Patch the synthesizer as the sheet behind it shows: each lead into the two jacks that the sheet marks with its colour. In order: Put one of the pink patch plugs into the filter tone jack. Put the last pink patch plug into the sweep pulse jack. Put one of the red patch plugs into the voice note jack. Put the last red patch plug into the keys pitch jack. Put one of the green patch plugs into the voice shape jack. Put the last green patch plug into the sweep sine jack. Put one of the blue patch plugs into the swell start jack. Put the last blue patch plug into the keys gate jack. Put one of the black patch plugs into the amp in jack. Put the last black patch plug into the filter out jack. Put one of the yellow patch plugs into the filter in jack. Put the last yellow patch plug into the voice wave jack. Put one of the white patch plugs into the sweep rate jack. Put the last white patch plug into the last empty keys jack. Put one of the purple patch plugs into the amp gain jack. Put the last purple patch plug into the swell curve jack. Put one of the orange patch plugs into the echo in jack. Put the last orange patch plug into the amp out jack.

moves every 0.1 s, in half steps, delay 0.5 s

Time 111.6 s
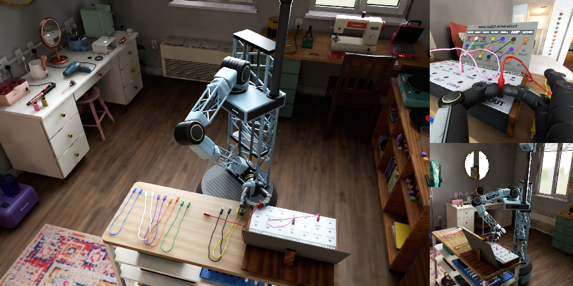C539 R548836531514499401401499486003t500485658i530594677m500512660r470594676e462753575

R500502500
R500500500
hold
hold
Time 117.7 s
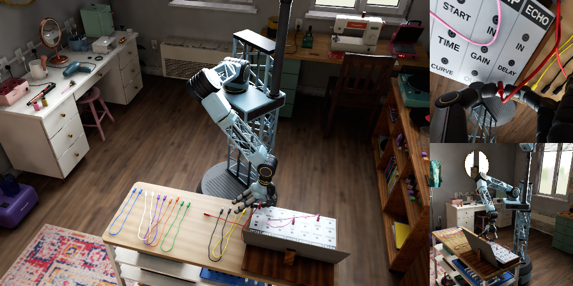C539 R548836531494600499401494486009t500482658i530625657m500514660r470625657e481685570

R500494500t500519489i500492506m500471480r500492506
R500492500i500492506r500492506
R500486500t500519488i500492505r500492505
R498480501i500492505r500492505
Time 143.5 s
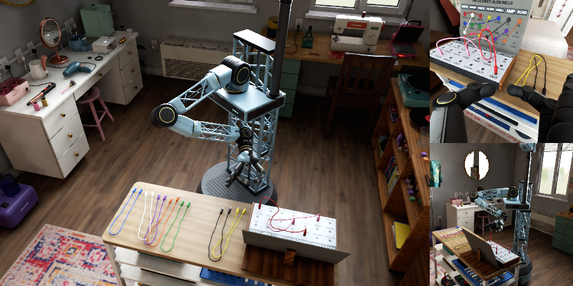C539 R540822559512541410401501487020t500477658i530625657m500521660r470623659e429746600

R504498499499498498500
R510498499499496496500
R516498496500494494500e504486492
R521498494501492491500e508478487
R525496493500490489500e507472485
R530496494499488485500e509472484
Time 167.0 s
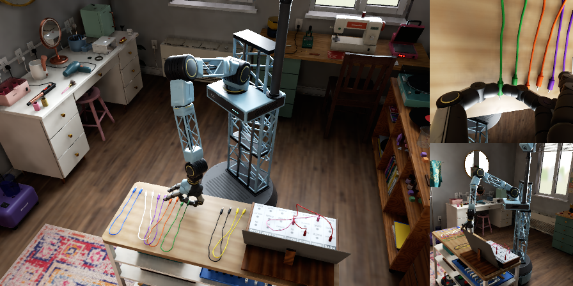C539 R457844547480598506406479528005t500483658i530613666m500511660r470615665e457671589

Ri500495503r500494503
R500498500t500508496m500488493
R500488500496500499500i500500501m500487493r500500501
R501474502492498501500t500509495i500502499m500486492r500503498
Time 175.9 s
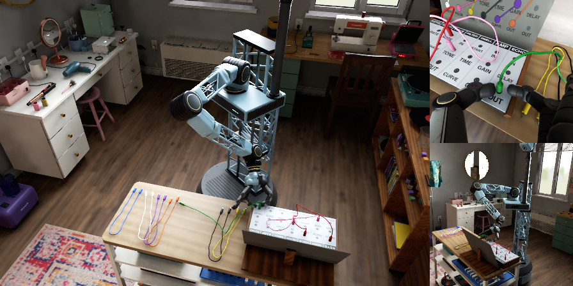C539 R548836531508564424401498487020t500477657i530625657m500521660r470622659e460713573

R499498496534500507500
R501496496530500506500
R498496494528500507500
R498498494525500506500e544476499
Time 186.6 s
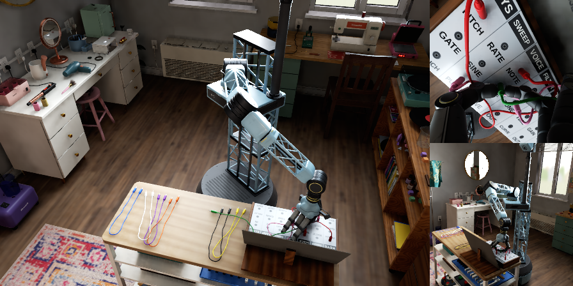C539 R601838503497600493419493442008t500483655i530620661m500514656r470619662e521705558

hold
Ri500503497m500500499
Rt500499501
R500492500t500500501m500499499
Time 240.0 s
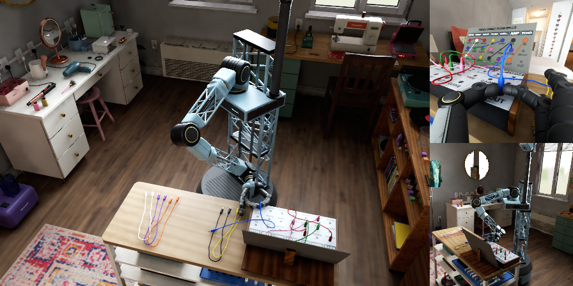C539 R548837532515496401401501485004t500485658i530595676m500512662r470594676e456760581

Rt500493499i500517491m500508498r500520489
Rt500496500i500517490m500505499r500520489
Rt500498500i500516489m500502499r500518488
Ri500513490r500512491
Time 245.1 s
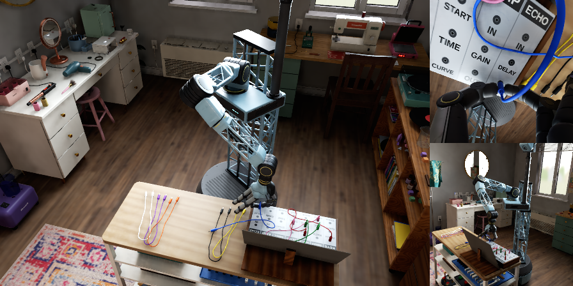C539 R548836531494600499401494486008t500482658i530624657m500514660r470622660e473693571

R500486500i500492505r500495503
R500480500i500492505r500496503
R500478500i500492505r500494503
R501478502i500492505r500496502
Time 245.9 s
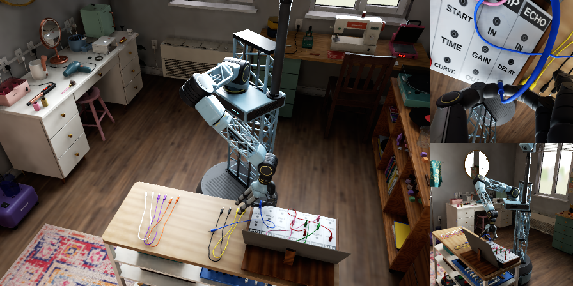C539 R548834531494600499401494486005t500484657i530606671m500512659r470607670e473691572

R512426481500518500500i500499500r500495502
R526442459499526498500
R545468429497532499500i500498500r500497501
R558488407496536499500
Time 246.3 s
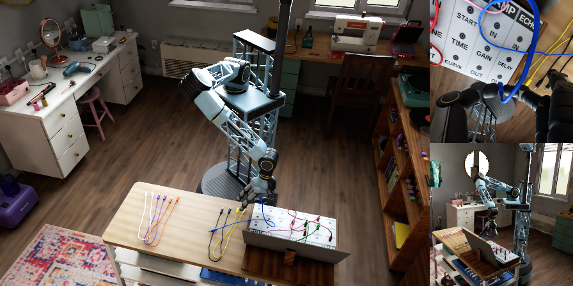C539 R548825531494600498401494486005t500484657i530598675m500512659r470602673e472685574

R567500397496530499500
R565506398497522499500
R552522420497512499500
R535540443
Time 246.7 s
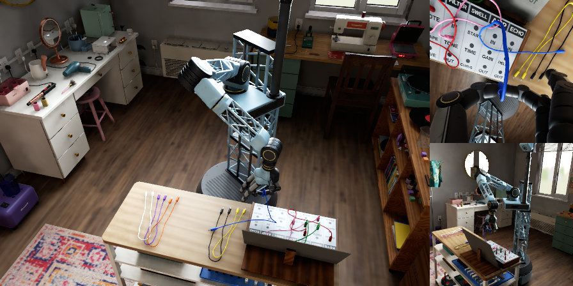C539 R551809527494600498400494498005t500484657i530596676m500512659r470596675e472676578

R517560471
R505574490
R499578498
R500570500
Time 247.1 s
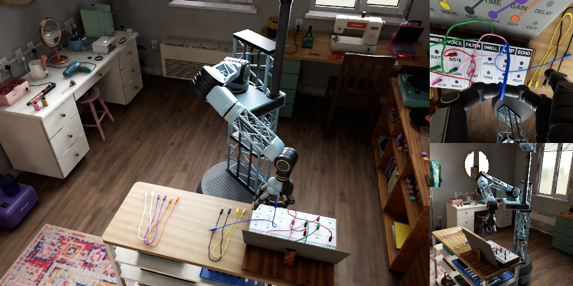C539 R564808506495600498402495520005t500484657i530594676m500512659r470594676e487683569

R499548503
R499524503
R498506501
hold
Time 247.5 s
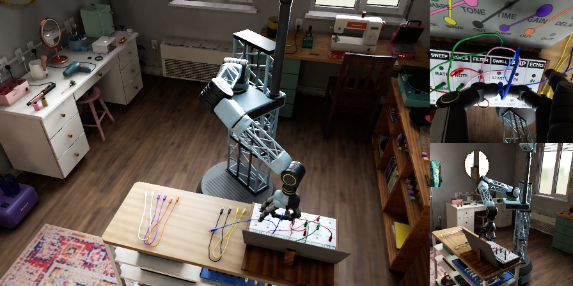C539 R569820498494600498402495522005t500484657i530594676m500512659r470594676e494695563

hold
hold
R501502502
R501508502501502502500
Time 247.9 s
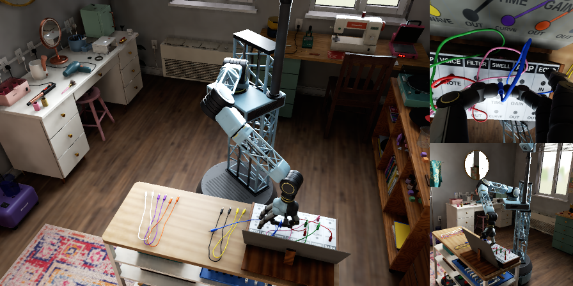C539 R569831498495600497402495521005t500484657i530594676m500512659r470594676e496701562

R501512504
R502516506499500503500
R501516504
R503512501
R500508500
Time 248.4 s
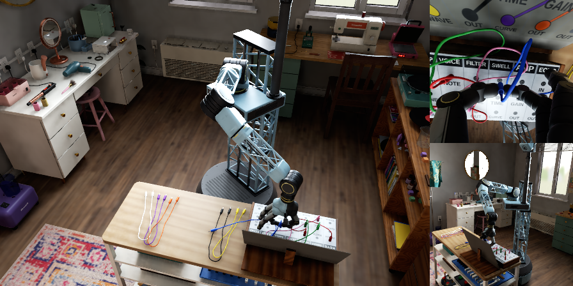C539 R569831498495600497402495521005t500484657i530594676m500512659r470594676e496701562

R500504500t500520488m500470479
hold
hold
hold
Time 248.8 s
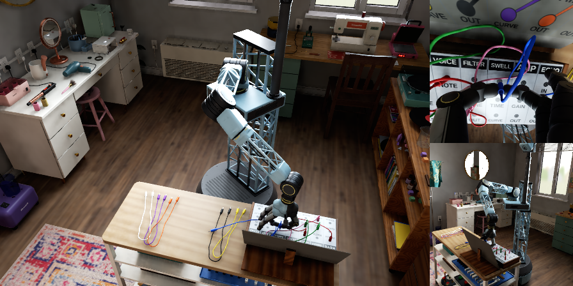C539 R569834499493600497403494522005t500484657i530594676m500512659r470594676e497703561

R498506501
R500512500
R500514500
R500514500
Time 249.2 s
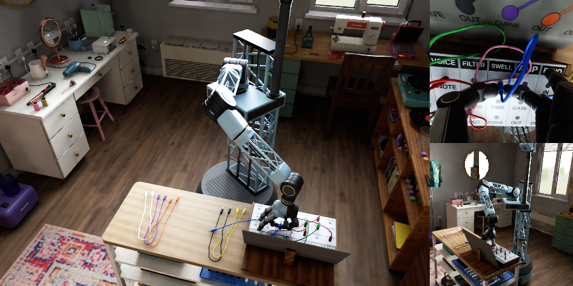C539 R569835499493600497403494522005t500484657i530594676m500513659r470594676e498704561

R501516502
R501518502
R500524500
R500526500
hold
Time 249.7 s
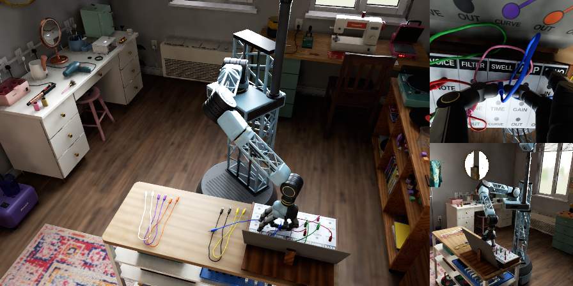C539 R569837499493600497403494522005t500484657i530594676m500513659r470594676e498705560

hold
R499516503
R499508503
R498506501
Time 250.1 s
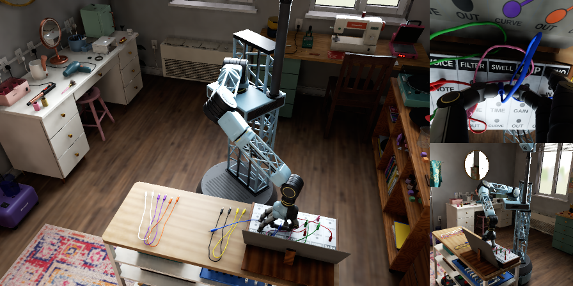C539 R570838499492600497403493522006t500484657i530594676m500513659r470595675e499706560

R496504501t500519488
R496502501t500513492i500508497m500477486r500504498
Rt500502497i500516491m500494495r500514493
Rt500494500i500522487m500506500r500520489
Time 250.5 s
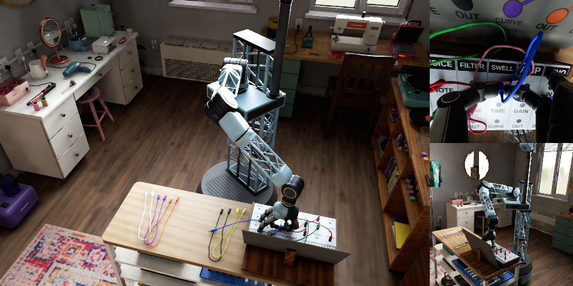C539 R570838499491600498403492522005t500484657i530594676m500513659r470595675e499706560

Rt500493501m500508501r500523486
Rt500493501i500513490m500509502r500516489
Ri500509492m500505501r500511491
Rt500496501m500501500
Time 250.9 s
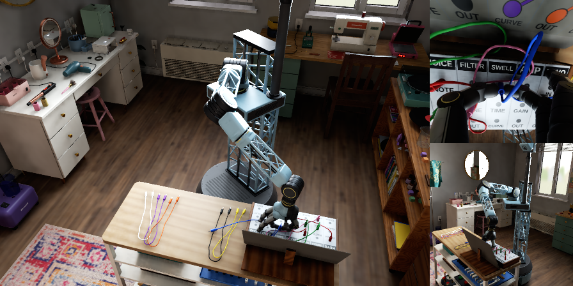C539 R569838499492600498403492522006t500484657i530599674m500513659r470595675e499705560

Ri500504497
hold
Rr500503497
Rr500503497
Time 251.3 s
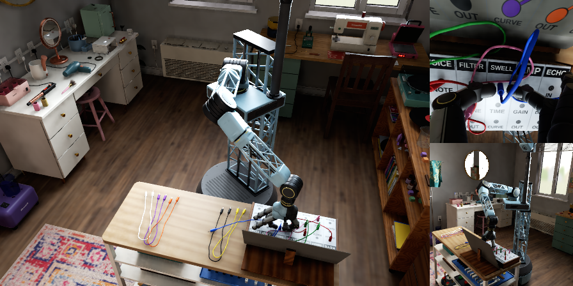C539 R569838499493600497403494522021t500477657i530621660m500521660r470623659e498705560

Rt500501500r500503497
Rr500503497
R500498500r500506494
R499494498t500501500
R499492498t500501500
R499492498t500501500
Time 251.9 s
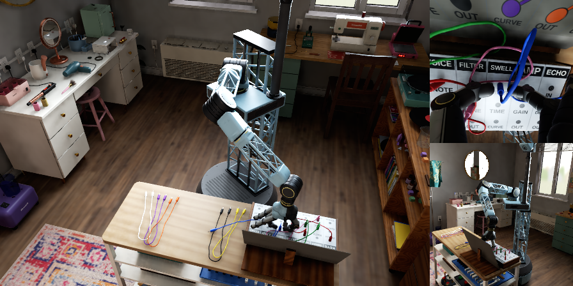C539 R569838499493600497403494522022t500476658i530625657m500521660r470618663e498705560

hold
hold
hold
hold
R498498501
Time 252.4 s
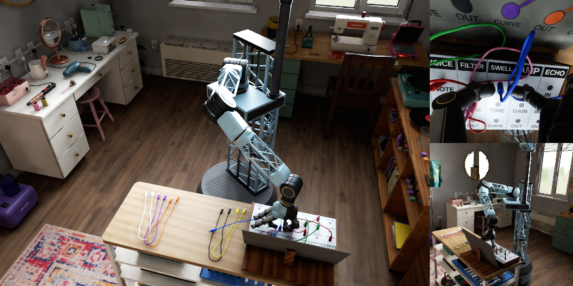C539 R569837498493600497403494522021t500477658i530625657m500521660r470619662e498705560

hold
Rt500501500m500498500
R500498500t500505500m500495500
hold
Rt500504500m500495500
R500500500t500499500m500495500
Rm500495500
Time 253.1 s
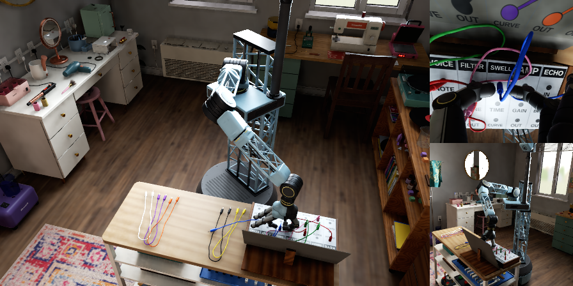C539 R569837498493600497403494522021t500477658i530625657m500521660r470619662e498705561

Rm500495500
Rt500508496i500497503m500489494r500504496
Rt500515492i500493506m500480487r500500499
Rt500514493i500493506m500483489r500496503
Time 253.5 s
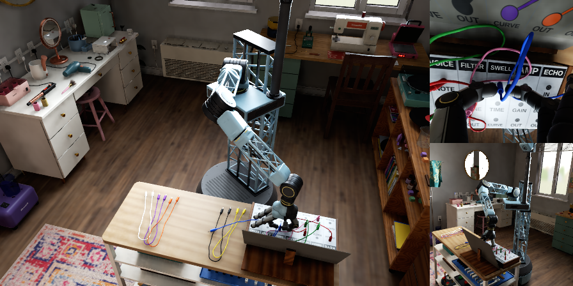C539 R569836498493600497403494522012t500481658i530625657m500516660r470619662e498704561

Ri500492506r500495504
Rt500513494i500492506m500482489r500496503
Rt500513493i500492506m500481488r500497502
Rt500514493i500492505m500480488
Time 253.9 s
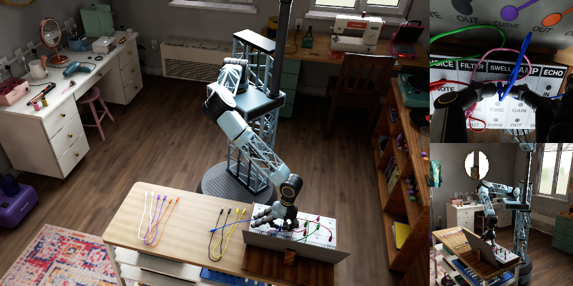C539 R569837498493600497403494522008t500480658i530625657m500511660r470619662e497705561

Rt500514492i500492505m500479487r500498501
Rt500515492i500492505m500478486r500497501
R500504500i500492505r500497502
R500508500t500515491i500493504m500477485r500495503
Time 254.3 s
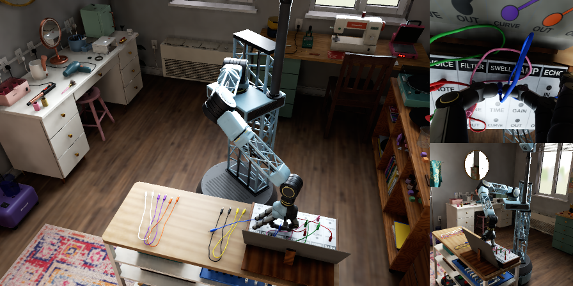C539 R569837498493600497403494522006t500482657i530615665m500511659r470611668e498705561

R501512502t500516491i500496502m500475484r500494503
R501518502t500518489m500472481r500497501
R501526502t500520488i500498500m500470478r500497501
R501532502m500469478r500496502
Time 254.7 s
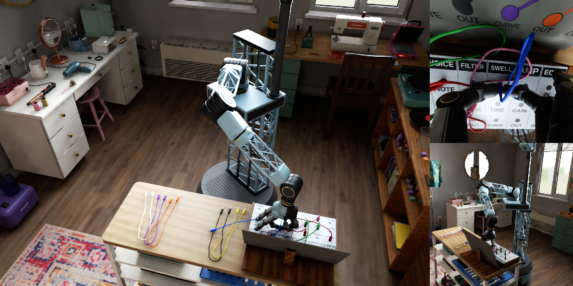C539 R569837498493600497403494522005t500483658i530605671m500512660r470607670e498705560

R499534503i500497501r500495502
R499530503i500497501r500495502
R499520503
R497512503
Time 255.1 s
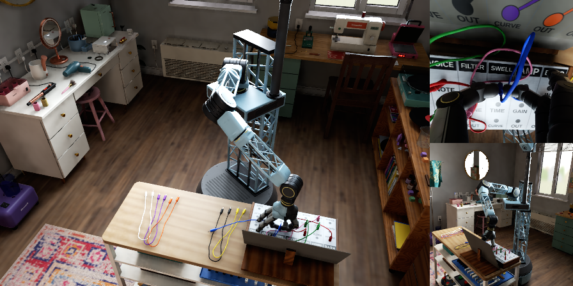C539 R569837498493600496403494522006t500484657i530599675m500512659r470601673e498705560

R497508503
R497506503t500519489i500501500m500469479r500498501
Rt500513493i500508496m500477486r500506497
Rt500502498i500520489m500494496r500517491
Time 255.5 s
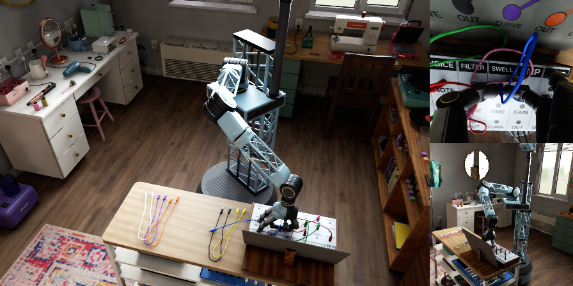C539 R569838498493600496403494522006t500484656i530596676m500513658r470598675e498706560

Rt500494501i500522487m500506500r500522487
Rt500493501i500520486m500509501r500522484
Rt500493502i500513490m500509502r500512491
Rr500507494
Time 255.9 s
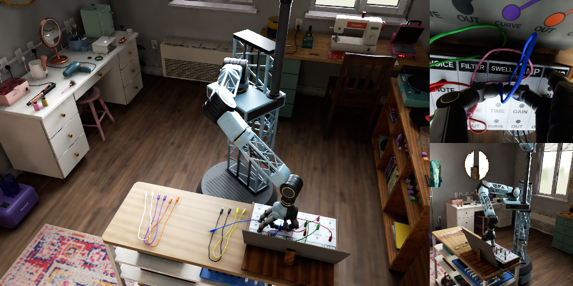C539 R569837498493600497403494522005t500484656i530595676m500513659r470596675e498705560

Rm500501500
Rm500499500
hold
Rt500500501
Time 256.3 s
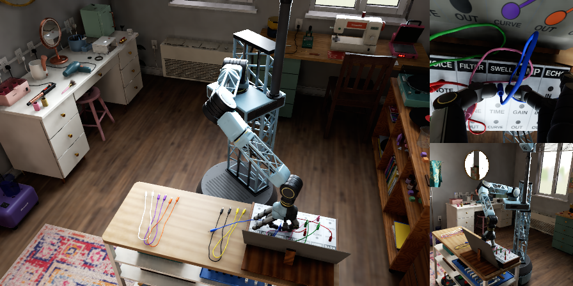C539 R569838498493600497403494522016t500479657i530619661m500518659r470620661e498706560

hold
Rt500501501
R500498500
R500490500t500501500
R500476500
R500442500
R498408501
R498386501
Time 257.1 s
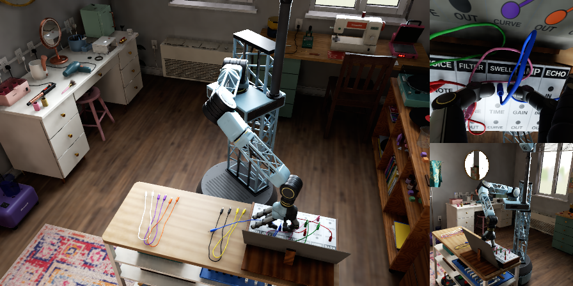C539 R569838498493600497403494522021t500476659i530625657m500521660r470624657e498706560

R490386501502496499500
R467406503502486499500
R439432507503474501500
R405464508503460503500
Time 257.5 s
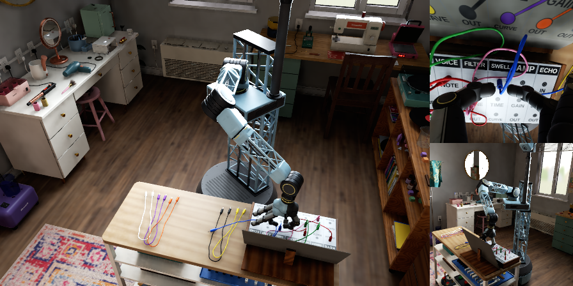C539 R569827498493600496403494522020t500477659i530625657m500521660r470624657e496698562

R384488509503450503500
R372500512501444504500
R372500512501442504500
R373500513501442504500
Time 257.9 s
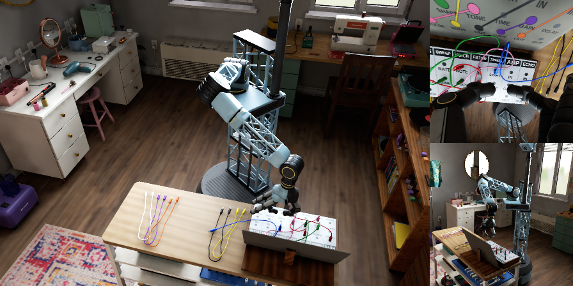C539 R564808499493600496401494515020t500477659i530625657m500520660r470624657e491688566

R373500513501442504500
R373500513501442504500
R377504512501442504500
R389524510499442504500
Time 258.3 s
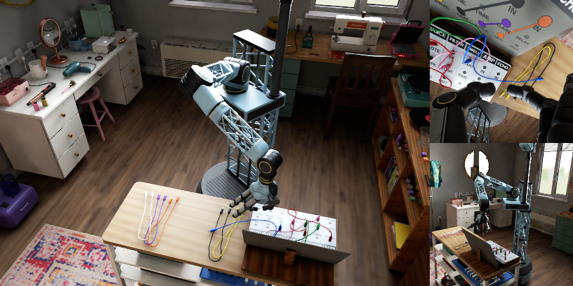C539 R536805501493600494404491472020t500477659i530625657m500520660r470624657e468683577

R407550508499442503500
R432582507499442503500
R451604507498442505500
R463610505497446503500
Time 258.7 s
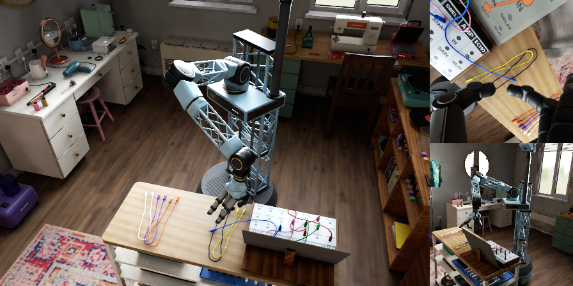C539 R513805504494599492422490438020t500477659i530625657m500520660r470624657e453683586

R472598504497452503500
R480568503499468503500
R490536501498484501500
R496512501498494501500
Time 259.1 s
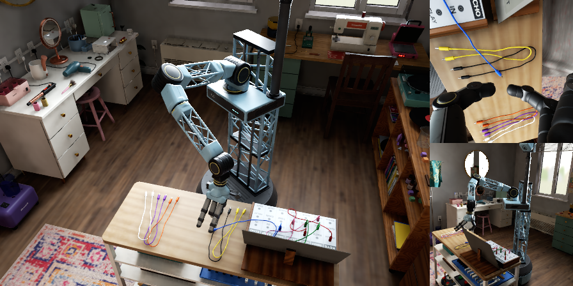C539 R495818505496599489456488411020t500477659i530625657m500520660r470624657e439691594

hold
hold
hold
R500500500
